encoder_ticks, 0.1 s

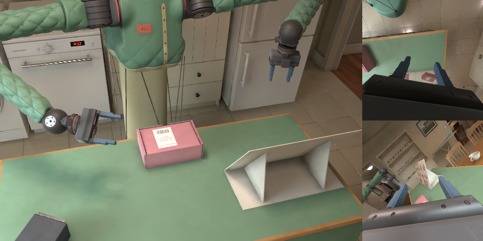R joints 116 73 -134 118 -139 -29 72, 722 -276 269, 45 89 0, 78 -39 -48, 80. L joints 136 75 -131 126 100 -87 25, 581 421 259, 0 0 -100, 37 93 0, 60. Torso joints 722. Base. Camera 1634 -355 1092, -72 24 -66, 30 95 3
3367,2873,521,3386,463,1717,2866,80,3591,2905,560,3485,3189,1063,2335,60,722,0,0,2048

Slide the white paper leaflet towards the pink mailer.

3370,2874,521,3388,462,1719,2869,80,3591,2905,560,3485,3189,1063,2335,60,722,0,0,2048
